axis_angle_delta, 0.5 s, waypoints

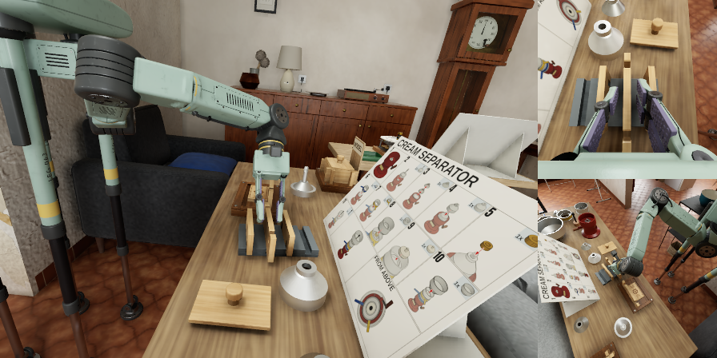R 703 -221 77, 8 -64 -77, -99 -13 0, 30. Base. Camera 692 -746 368, 0 93 -37, 99 4 10

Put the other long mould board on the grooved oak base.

position: 0.0 0.0 -1.3; rotation: 0.41 -0.62 0.67 0.1; gripper: 0.0
base: 0.0 0.0 0.0
